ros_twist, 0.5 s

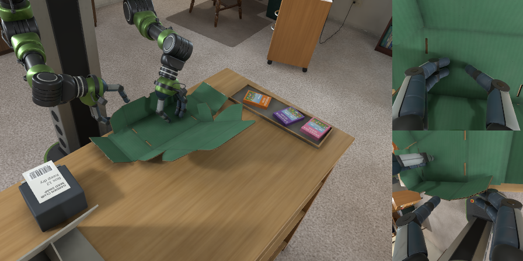R 415 -122 68, 22 55 -81, 2 -83 -56, 66, tips 0 -42 145, 12 41 146, -12 41 146. L 519 33 21, 25 6 -97, -5 -100 -7, 29, tips 0 23 144, 12 -23 146, -12 -23 146. Base. Camera 1101 -571 746, -45 57 -68, 73 68 9

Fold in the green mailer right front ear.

right_twist: {linear: {x: 0.056, y: 0.125, z: 0.005}, angular: {x: 0.01, y: 0.08, z: 0.00}}
right_gripper: {position: 0.066}
right_thumb: {thumb_x: 0.000, thumb_y: 0.000, thumb_z: 0.000}
right_index: {index_x: 0.000, index_y: 0.000, index_z: 0.000}
right_middle: {middle_x: 0.000, middle_y: 0.000, middle_z: 0.000}
left_twist: {linear: {x: 0.000, y: 0.000, z: -0.001}, angular: {x: 0.00, y: 0.00, z: 0.00}}
left_gripper: {position: 0.031}
left_thumb: {thumb_x: 0.000, thumb_y: 0.004, thumb_z: 0.001}
left_index: {index_x: 0.000, index_y: 0.000, index_z: 0.000}
left_middle: {middle_x: 0.000, middle_y: 0.000, middle_z: 0.000}
cmd_vel: {linear: {x: 0.000, y: 0.000}, angular: {z: 0.000}}
